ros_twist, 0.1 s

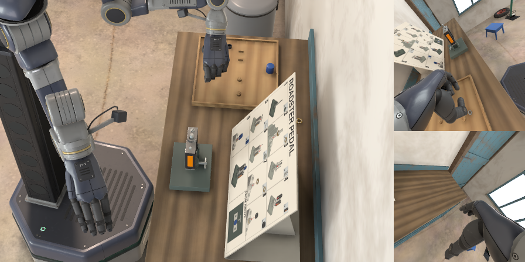R 341 -500 312, 0 0 -100, 58 -82 0, 96, tips 15 -12 123, 21 106 124, 4 106 125, -13 107 122, -28 104 102. L 422 157 58, -11 -3 -99, -31 95 0, 10, tips 18 -29 106, 18 -64 108, 6 -44 74, -10 -40 66, -21 -39 60. Base. Camera 715 -1166 1524, -14 60 -79, 97 25 1

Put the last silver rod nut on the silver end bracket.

right_twist: {linear: {x: 0.000, y: 0.000, z: 0.000}, angular: {x: 0.00, y: 0.00, z: 0.00}}
right_gripper: {position: 0.096}
right_thumb: {thumb_x: 0.000, thumb_y: 0.000, thumb_z: 0.000}
right_index: {index_x: 0.000, index_y: 0.000, index_z: 0.000}
right_middle: {middle_x: 0.000, middle_y: 0.000, middle_z: 0.000}
right_ring: {ring_x: 0.000, ring_y: 0.000, ring_z: 0.000}
right_little: {little_x: 0.000, little_y: 0.000, little_z: 0.000}
left_twist: {linear: {x: -0.012, y: 0.096, z: -0.073}, angular: {x: -0.02, y: -0.01, z: -0.63}}
left_gripper: {position: 0.010}
left_thumb: {thumb_x: 0.000, thumb_y: 0.000, thumb_z: 0.000}
left_index: {index_x: 0.000, index_y: 0.000, index_z: 0.000}
left_middle: {middle_x: 0.000, middle_y: 0.000, middle_z: 0.000}
left_ring: {ring_x: 0.000, ring_y: 0.000, ring_z: 0.000}
left_little: {little_x: 0.000, little_y: 0.000, little_z: 0.000}
cmd_vel: {linear: {x: 0.000, y: 0.000}, angular: {z: 0.00}}
